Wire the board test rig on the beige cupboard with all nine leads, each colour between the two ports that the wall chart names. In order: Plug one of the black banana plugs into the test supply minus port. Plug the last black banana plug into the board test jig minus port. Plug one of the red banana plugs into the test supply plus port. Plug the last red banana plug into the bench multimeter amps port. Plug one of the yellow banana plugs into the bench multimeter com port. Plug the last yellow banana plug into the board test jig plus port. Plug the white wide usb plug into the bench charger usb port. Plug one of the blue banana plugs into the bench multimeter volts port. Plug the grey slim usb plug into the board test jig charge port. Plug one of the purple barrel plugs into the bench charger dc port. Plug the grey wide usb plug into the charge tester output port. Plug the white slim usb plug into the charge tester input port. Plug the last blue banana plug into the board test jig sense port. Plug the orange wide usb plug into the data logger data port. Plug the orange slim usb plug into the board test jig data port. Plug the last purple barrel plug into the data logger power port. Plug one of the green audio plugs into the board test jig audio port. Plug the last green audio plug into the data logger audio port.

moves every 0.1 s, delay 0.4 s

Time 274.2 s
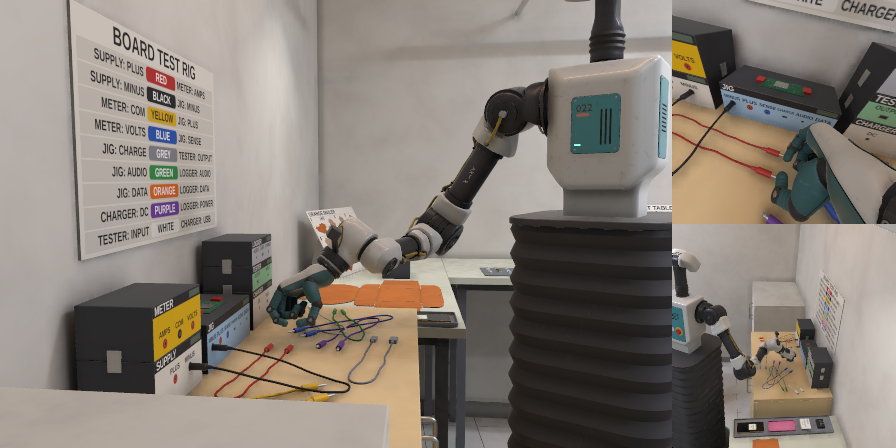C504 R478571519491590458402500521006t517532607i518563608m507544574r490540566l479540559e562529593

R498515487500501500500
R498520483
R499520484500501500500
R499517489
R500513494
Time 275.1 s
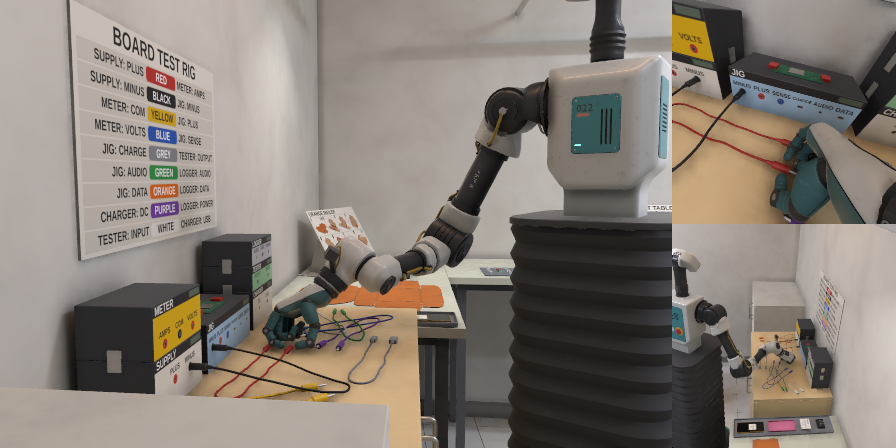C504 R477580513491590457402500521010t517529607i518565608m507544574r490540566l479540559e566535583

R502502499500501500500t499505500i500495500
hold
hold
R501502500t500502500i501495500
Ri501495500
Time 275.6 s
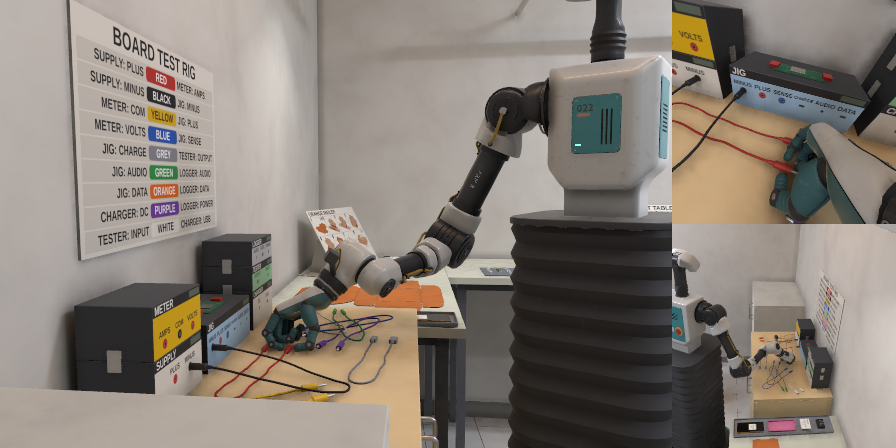C504 R476580512490590457402500521010t518529606i518564608m507544574r490540566l479540559e566535581

Rt500502500
Rt500500501i499500500
Rt500502499i500498499r500500499
R501502500t500505497i501495497m500500497r500500497l500500498
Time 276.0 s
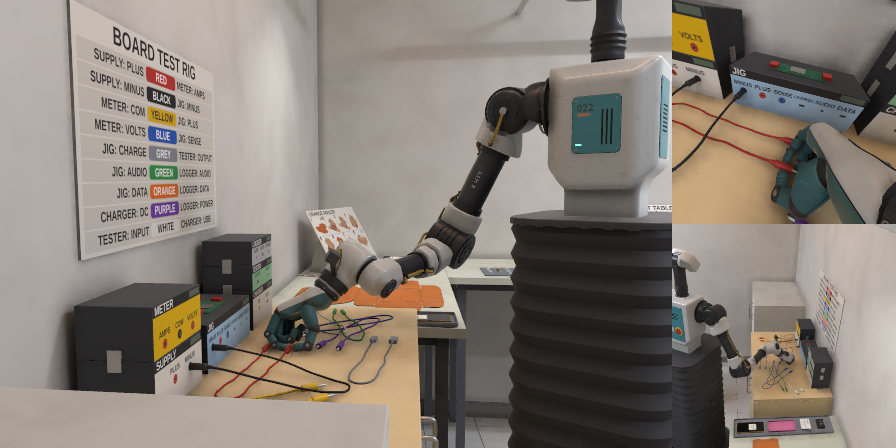C504 R477580512490590457402499522003t518534606i518559608m507544574r490540566l479540559e567536581

Rt500508496i501492496
Rm500500497r500500497l501500497
Rt500508497i501492497m500500497r500500497
Rm500500497l501501498
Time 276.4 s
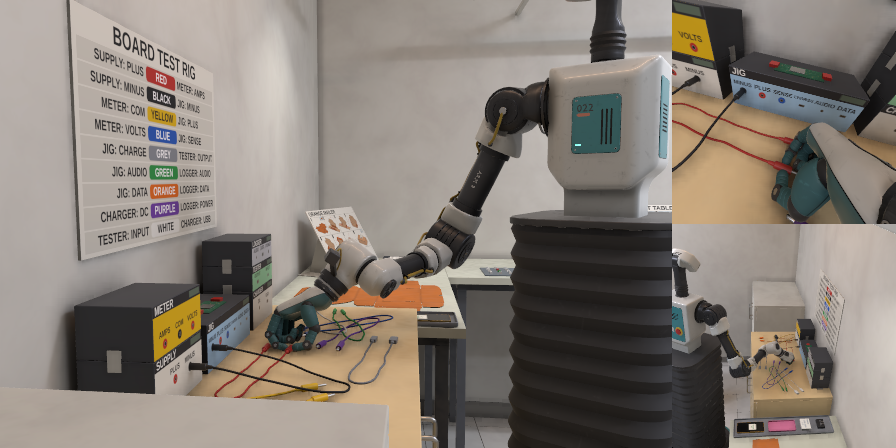C504 R477580512490590457402499522001t518534606i519557607m507544574r490540566l479540559e567536581

Rm500500497r500500497l500500498
Rm500500497l500500498
Rm500500497r500501497l500500498
R503497500500501499500
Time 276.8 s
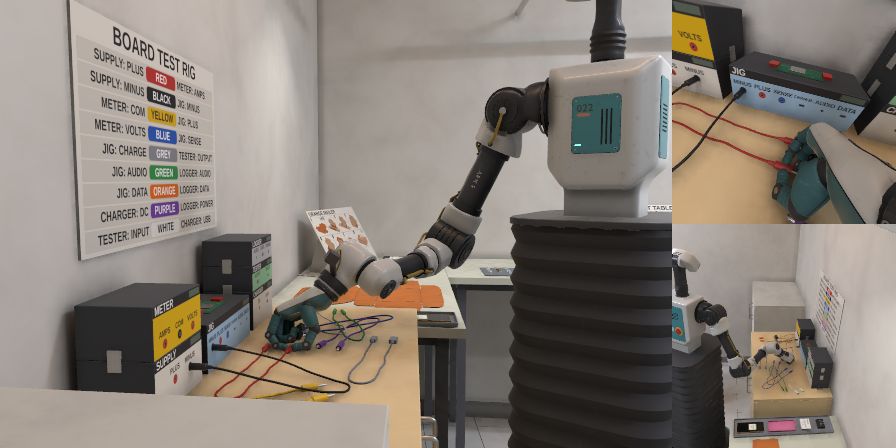C504 R476581512490590457402499522000t518535605i519556607m507544570r490540562l479540556e567536581

R506490499500503499500m500500497r500501498l500501498
R513485497500509500500
R523485494500517500500t501505498i501495497m500501498r500501498
R531490491500523500500l500501499
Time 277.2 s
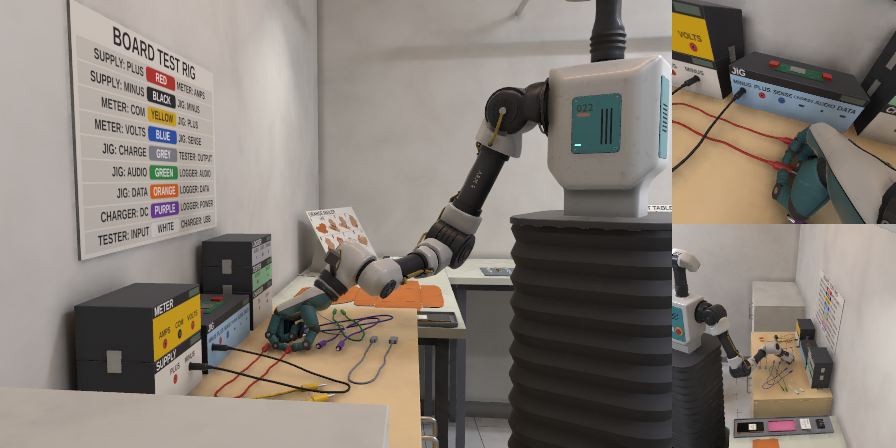C504 R476581512490590457402499522000t518535605i519555607m507544566r490540559l479540553e567536581

R534493487500527500500r499501499
R534496483500528500500t500507497i501494497r499502499
R533498480500529500500t501508496i502493496
R532501477501529500500t501509496i502492496
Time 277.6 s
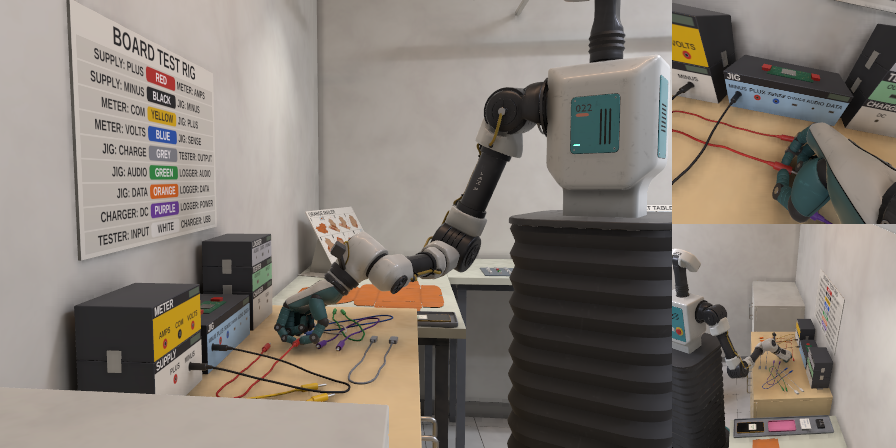C504 R482577511484590459407500536000t518535606i519555608m507545563r490541557l478541552e570538579

R529502475501528500500i502492495
R525504475500525500500t501510496i501491495
R521506477500521500500t501507497i500493496
R515509483500515500500t500506497i499494497
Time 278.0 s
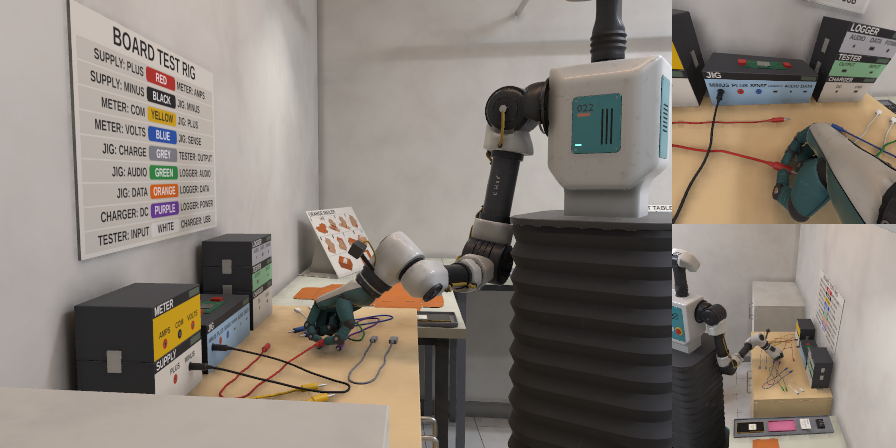C504 R494575506471590467426500567000t518535606i519555608m507545563r490543556l478542551e584543562

R509511490500508500500t501504498i499495498
R504509497500503500500
Rt501504498r500500501
R501501500
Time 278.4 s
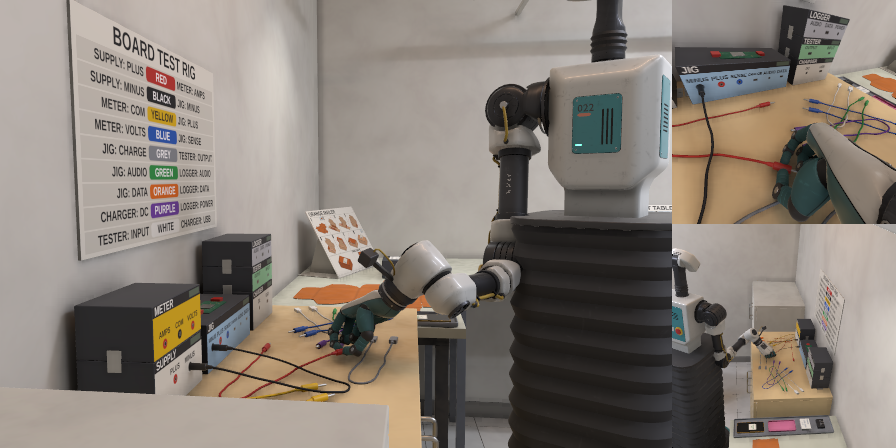C504 R502578497462590478450500587000t518535606i520556608m507545563r490543556l478542551e591543542

Rt501506498i501495497
Rt500507497i501494496
Rt500505498i500495498
Rt500502499i500498499
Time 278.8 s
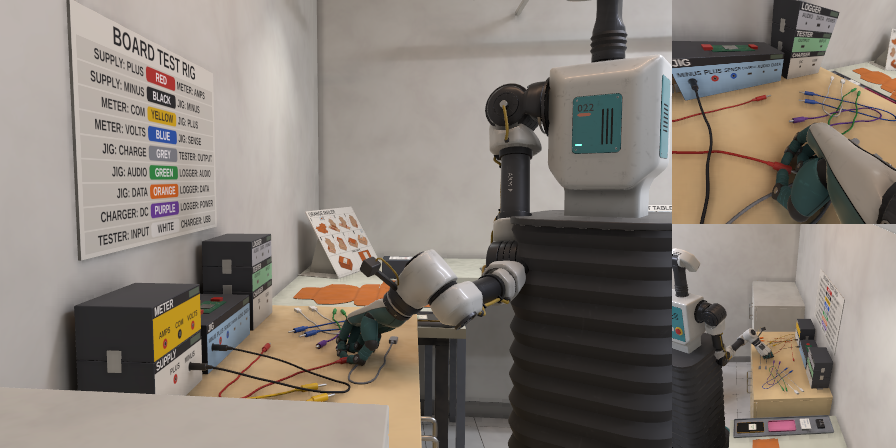C504 R504580496460590480454500589000t518535606i519555608m507545563r490543556l478542551e592542539

Rt500499500i500501500
Rt500496500i500503500
Rt500494500i500505500
Rt500492500i499510500m500499505r500500503l501498502
Rt499492501i498511500m500498507r500498506l501497503
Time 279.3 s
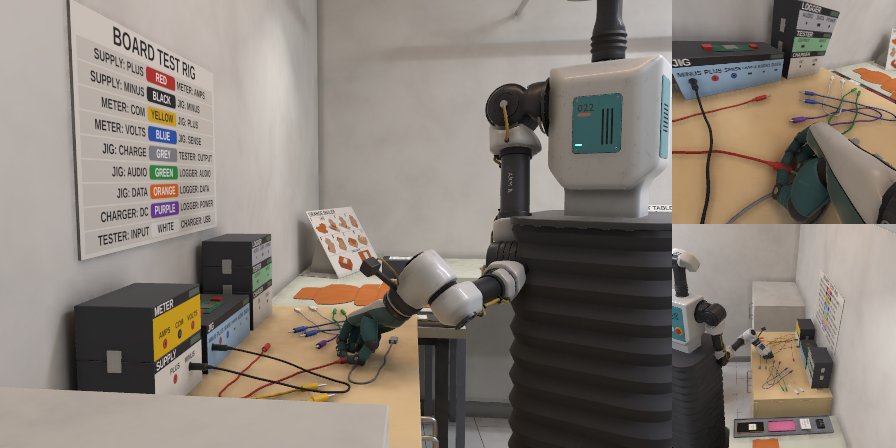C504 R504580496460590480454500589000t518535606i519555608m507545563r490543557l478542551e592542538

Ri498509500m500498508r500499504l501498506
Rt499496502i499506501m499500506r500497504l500499505
Rt499500500i500499500m499501504r500499505l500500505
Rt500505499i501494499m500501501r500499502l500500501
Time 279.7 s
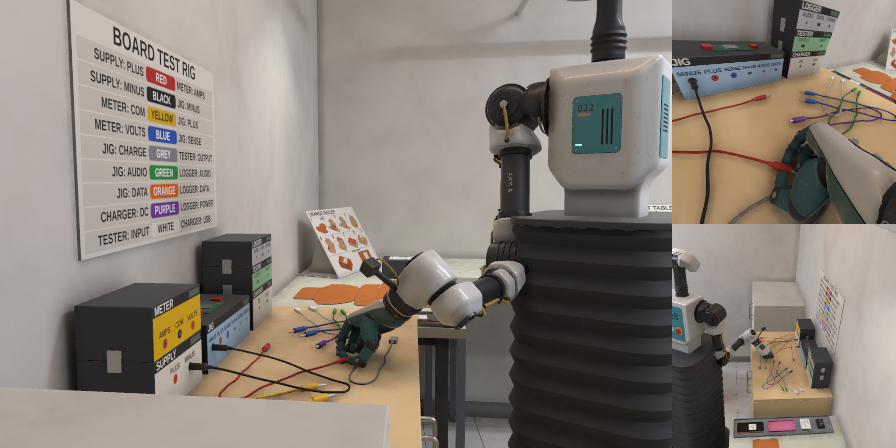C504 R504580496460590480454500589008t518530605i519560607m507545564r490543557l478541551e592542538

Rt500508498i502490497m500500497r500501498l501501498
R501500500t500509498i502491497r500500497
R501496500t500508498i501493498m500500497r500500497l501501497
R500492500t499497502i499505503m500500502r500499503l500499503
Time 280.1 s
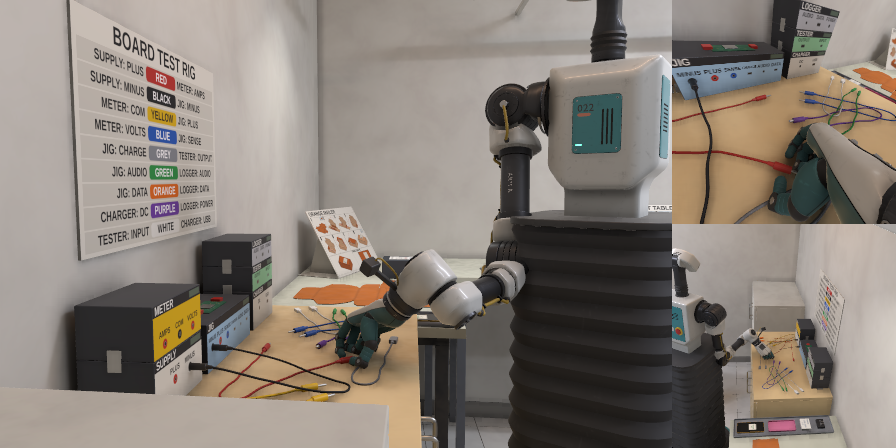C504 R504580496460590480454500589015t518526606i517569607m506543573r490540564l479539558e592542539

R500489500t499494503m500500502r500500504l500499503
R501487500
R502484500t500498501m500500503l500500501
R500481500500499500500l500500501
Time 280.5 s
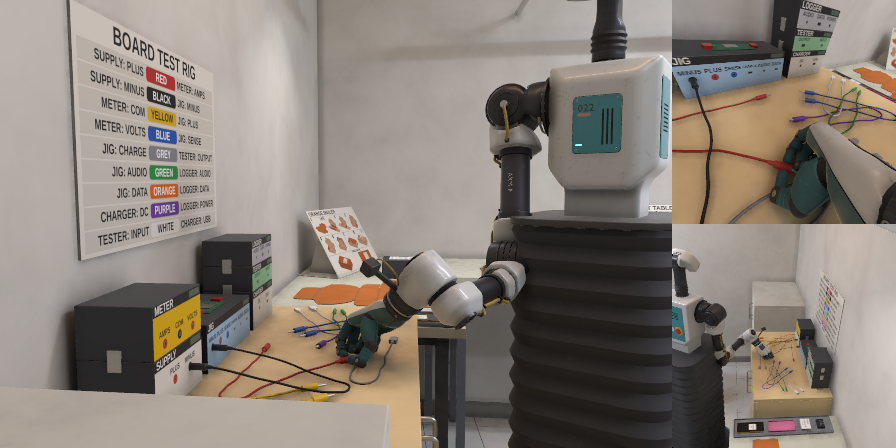C504 R504580496461590480454500589002t518534604i519558604m506543570r490540562l479540556e592542539

R492477506500494500500
R482474513500487500500
R471476523500479500500
R464481529500473500500
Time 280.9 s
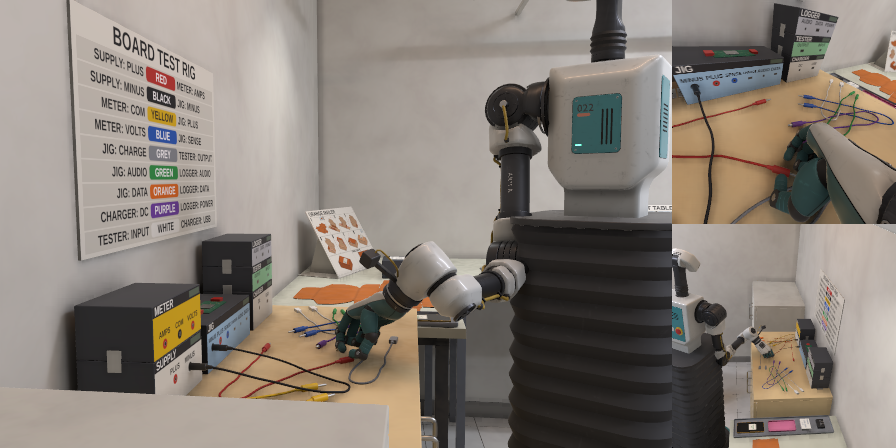C504 R504576496461590480454500589011t517528607i518565608m506543572r490540566l479539559e592542538

R461489532500469500500
R461494531500468501500
R461497531500468501500
R461499530500469501500
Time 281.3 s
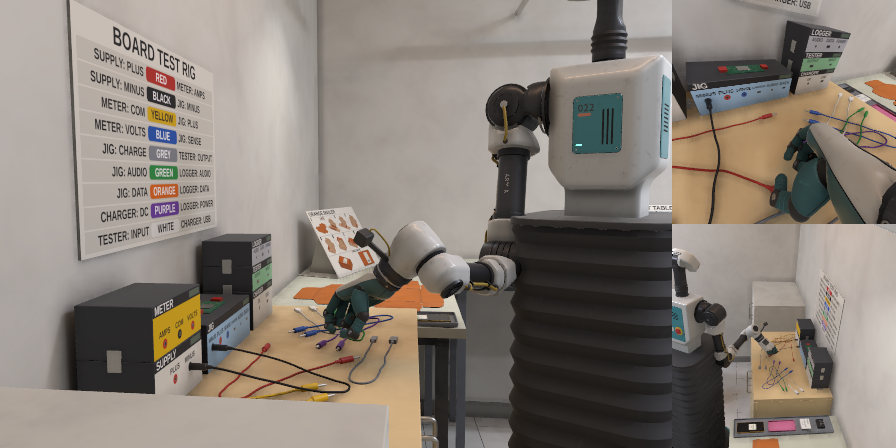C504 R498568500464590474442500581010t518529607i518565608m506543574r490540566l479539560e587543545

R461504527500472500500
R462510524500476500500
R469512518500483500500
R478510512500489500500
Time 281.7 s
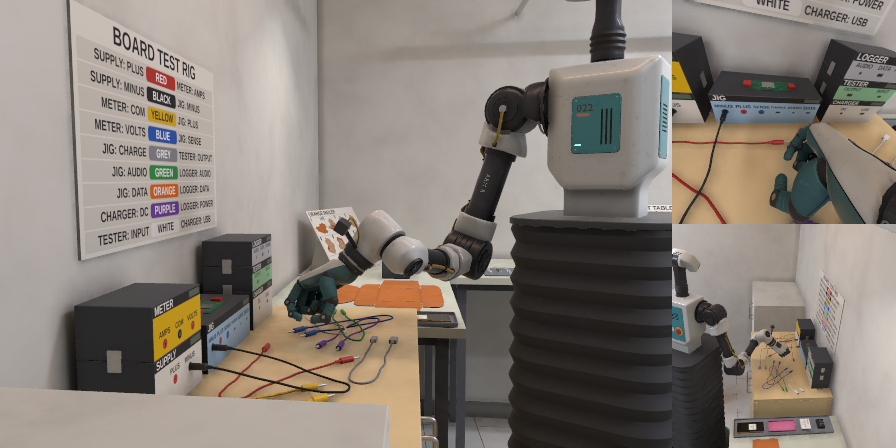C504 R483566511477590462414500551010t518529607i518565608m506543574r490540566l479539560e572539573

R488506506
hold
hold
hold
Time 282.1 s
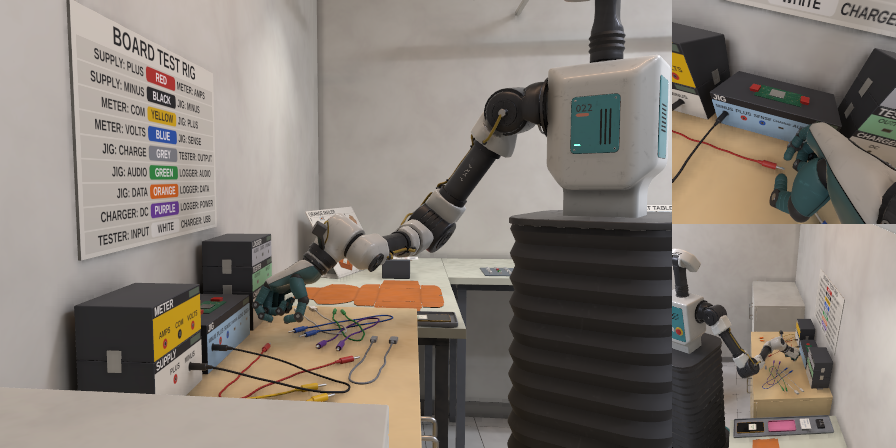C504 R470569520491590457402500521010t518529607i518565608m506543574r490540566l479539560e557526593

R500507493500499500500
R498515486500498500500
R498520481500498500500
R498520482500498501500
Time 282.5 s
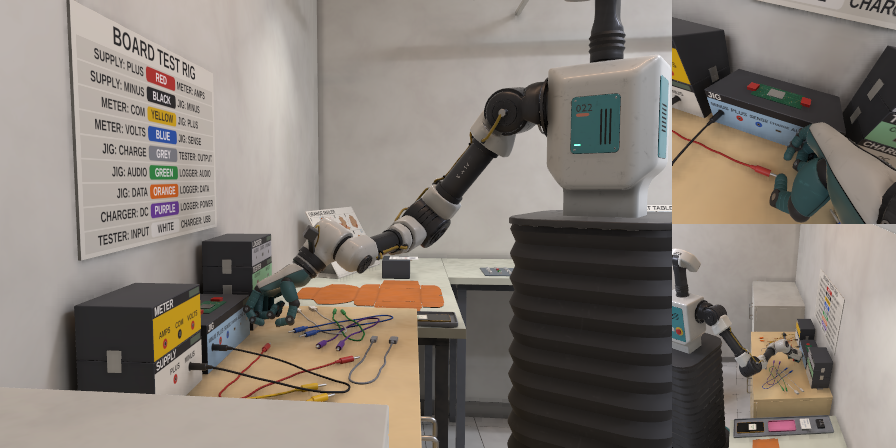C504 R466571522493590457401500517010t518529607i518565608m506543574r490540566l479539560e555524594

R500517487
R500513493
R501506498
hold
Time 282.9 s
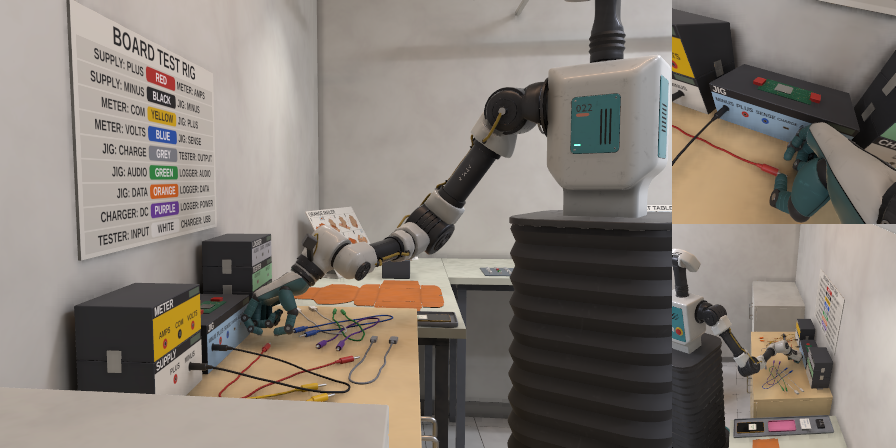C504 R466575518494590456401500515010t518529607i518565608m506543574r490540566l479539560e556528587

hold
Ri499500500
hold
Rt499505500i500495500
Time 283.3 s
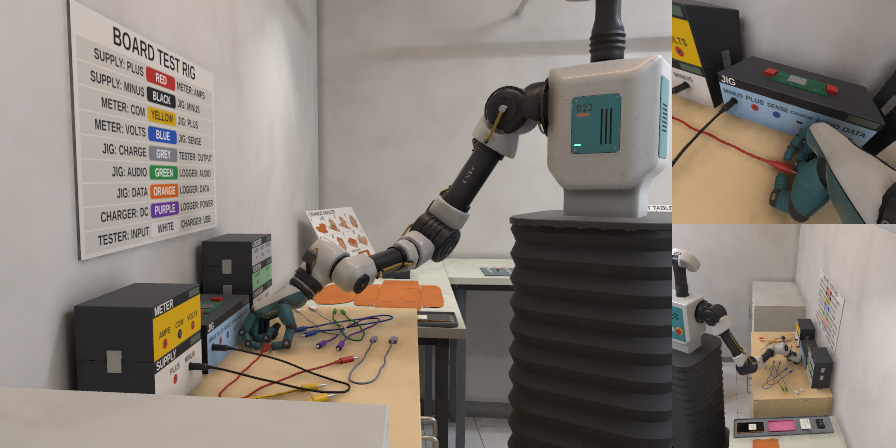C504 R465580515493590456401499514010t518529606i518565608m506543574r490540566l479539560e558531581

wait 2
Ri500495500
hold
Rt499497501i500495501
Rt499498500i500500501
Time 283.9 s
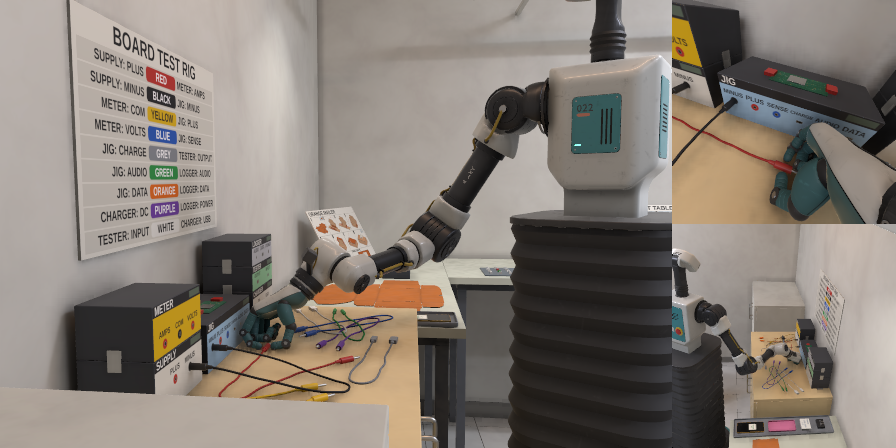C504 R465580515493590456401499514005t518532606i518562608m506543574r490540566l479539560e558532581

Rt500501499i501498498m500500499l500500499
Rt500506497i501495496m500500497r500500497l501500497
Rt500508497i501493496
Rm500500497r500500497
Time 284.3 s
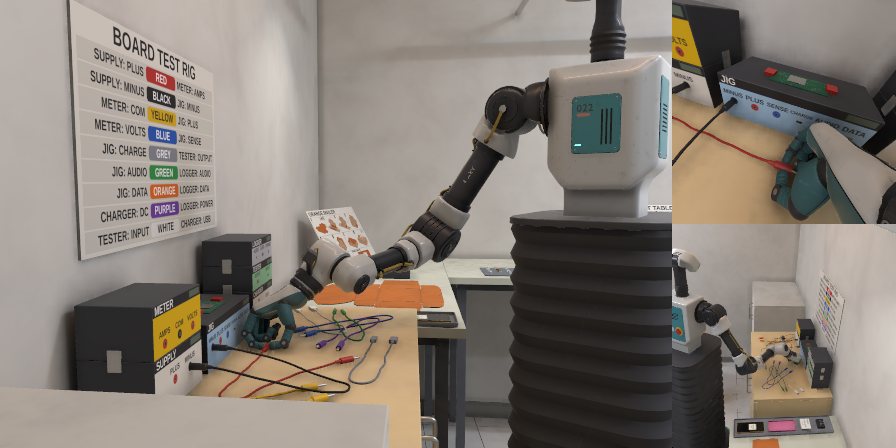C504 R465580515493590456401499514002t518534606i518558608m506543574r490540566l479539560e558532581

Rt500508497i501493497m500500497r500500497l501501497
Rm500500497
Ri501492497m500500497r500500497
Rm500500497r500500497l500500498
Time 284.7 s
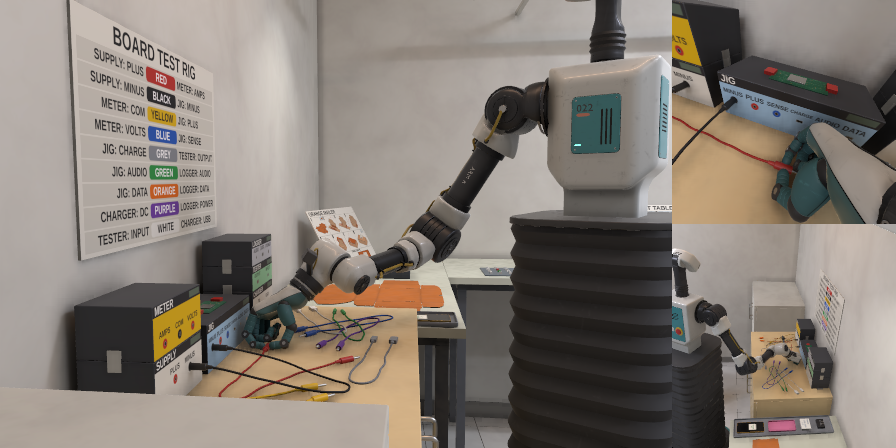C504 R465581515493590456401499514000t518535605i519556606m506543572r490540564l479539557e558532581

R501500500
R504493500500503499500m500500497r500501497l500500498
R508487499500508499500
R515484497500516500500t500507497i501494496m500500497l500501499
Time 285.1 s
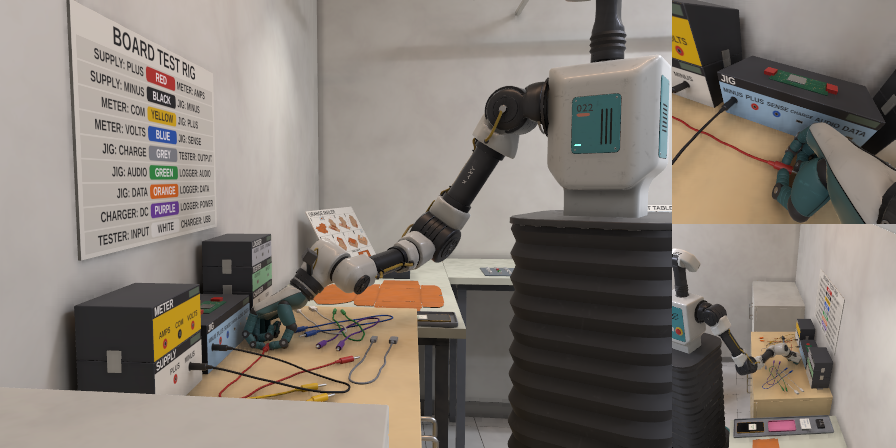C504 R465581515493590456401499514000t518535605i519556607m506543568r490540561l479540554e558532581

R521488496500523500500t500504499i501496498m500501498r499501499l500501499
R525491495500527500500t501505498i501495497
R526494492500529500500t501506497i501494497m500501499r500501499l500501499
R525497489500529500500t501507496r500502499
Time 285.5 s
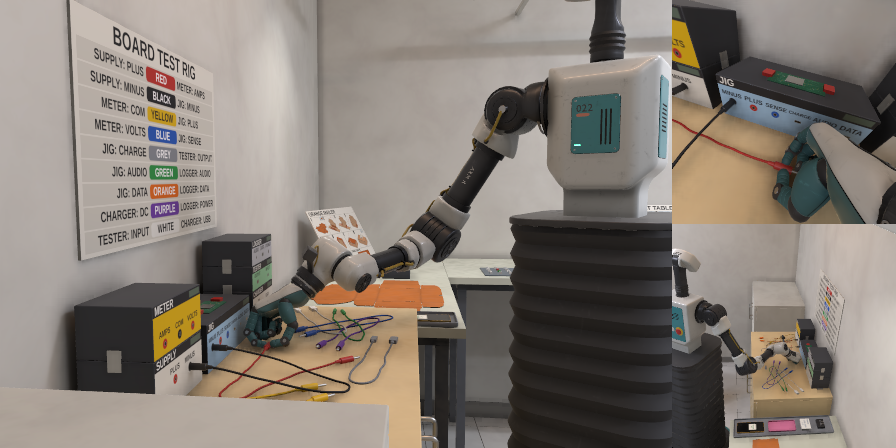C504 R466579515492590457402500518000t518535605i519555607m507544565r490541557l479540552e558532582

R524498487500529500500t501508496i501493496
R523499485501529500500t501509496i502492496
R523500482501530500500t501510496i502491496
R521502479500530500500
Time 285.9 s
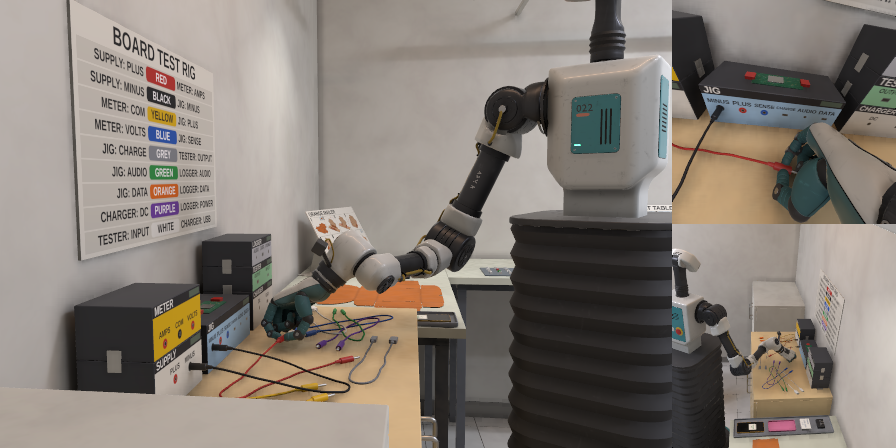C504 R474575514479590461412500548000t518535606i519555607m507544563r490542556l478541551e567537574

R519503478500528500500
R516505480500525500500t501508496i500492495
R513506483500521500500t501505497i500495497
R508509489500513500500t501504498
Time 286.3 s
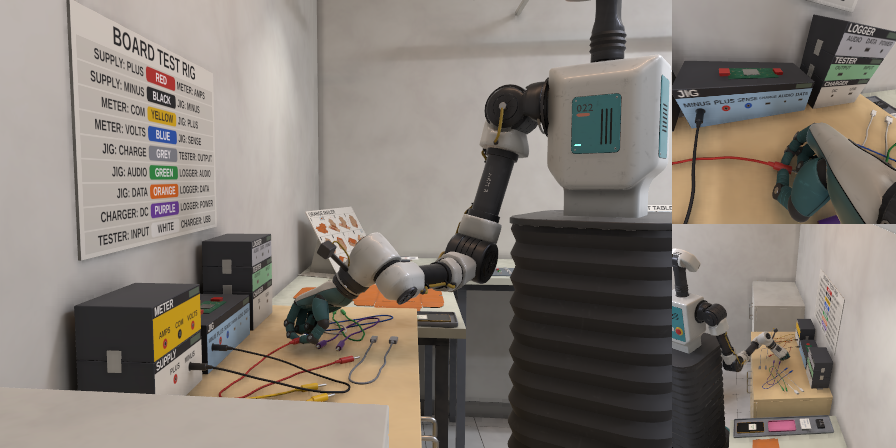C504 R482576509466590472436500577000t518535606i520556608m507545563r490543556l478542551e575541556

R504510494500506500500i501496498
Rm500500501l500500501
R502502500r500500501
R502501500500500499500
